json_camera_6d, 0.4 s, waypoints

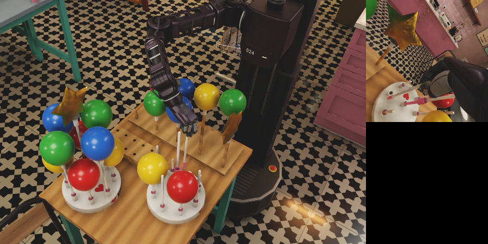R 15 34 1220, -4 78 62, 84 37 -40, 2, tips 13 31 104, 19 45 105, 5 46 105, -8 34 51, -18 34 46. Base. Camera 1204, 4 -67 -74
{"arm": {"position": [0.015, 0.034, 1.220], "rotation": [0.548, -0.504, 0.668, 0.835, 0.372, -0.405], "gripper": 0.002, "thumb": [0.013, 0.031, 0.104], "index": [0.019, 0.045, 0.105], "middle": [0.005, 0.046, 0.105], "ring": [-0.008, 0.034, 0.051], "little": [-0.018, 0.034, 0.046]}, "base": [0.000, 0.000, 0.000]}

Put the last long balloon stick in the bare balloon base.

{"arm": {"position": [0.031, 0.045, 1.212], "rotation": [0.548, -0.505, 0.667, 0.835, 0.372, -0.405], "gripper": 0.000, "thumb": [0.013, 0.033, 0.103], "index": [0.020, 0.044, 0.104], "middle": [0.005, 0.046, 0.104], "ring": [-0.008, 0.034, 0.051], "little": [-0.018, 0.034, 0.047]}, "base": [0.000, 0.000, 0.000]}
